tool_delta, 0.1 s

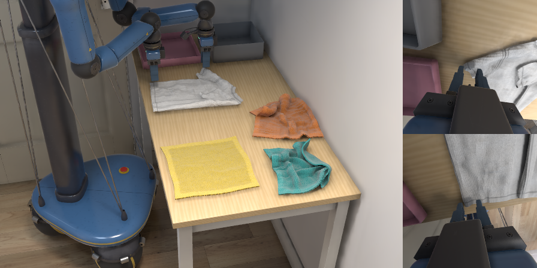R -187 1038 1783, 1 100 0, 16 0 -99, 30. L 13 1038 1890, 0 100 0, 16 0 -99, 30. Base. Camera 1093, 0 60 80, 100 0 0

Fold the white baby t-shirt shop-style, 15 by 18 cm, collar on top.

R501503510 L502503509 B500500500
